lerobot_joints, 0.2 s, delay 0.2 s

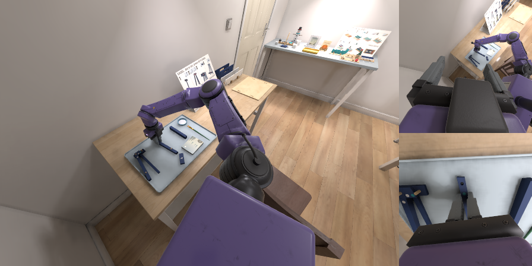R joints 103 54 52 83 81 75 5, 549 -368 27, 0 0 -100, -4 -100 0, 14. L joints 165 -10 -23 15 120 -139 14, 399 41 789, 44 -61 -65, -89 -39 -23, 94. Torso joints 736. Base. Head -60 48. Camera 90 -68 650, 33 -57 -75, -86 -50 0
{"right_j1.pos": 103.1, "right_j2.pos": 53.7, "right_j3.pos": 52.0, "right_j4.pos": 83.4, "right_j5.pos": 80.6, "right_j6.pos": 75.4, "right_j7.pos": 5.5, "right_grip.pos": 14, "left_j1.pos": 165.1, "left_j2.pos": -10.4, "left_j3.pos": -23.1, "left_j4.pos": 15.1, "left_j5.pos": 120.2, "left_j6.pos": -138.8, "left_j7.pos": 13.6, "left_grip.pos": 100, "t1.pos": 735.7, "forward.pos": 0.0, "left.pos": 0.0, "turn_left.pos": 0.0, "pan.pos": -59.8, "tilt.pos": 48.3}

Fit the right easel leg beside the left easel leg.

{"right_j1.pos": 108.3, "right_j2.pos": 52.8, "right_j3.pos": 52.3, "right_j4.pos": 87.5, "right_j5.pos": 79.8, "right_j6.pos": 80.4, "right_j7.pos": 6.9, "right_grip.pos": 0, "left_j1.pos": 165.3, "left_j2.pos": -10.4, "left_j3.pos": -23.2, "left_j4.pos": 15.6, "left_j5.pos": 120.1, "left_j6.pos": -138.7, "left_j7.pos": 13.3, "left_grip.pos": 100, "t1.pos": 735.7, "forward.pos": 0.0, "left.pos": 0.0, "turn_left.pos": 0.0, "pan.pos": -59.8, "tilt.pos": 48.3}
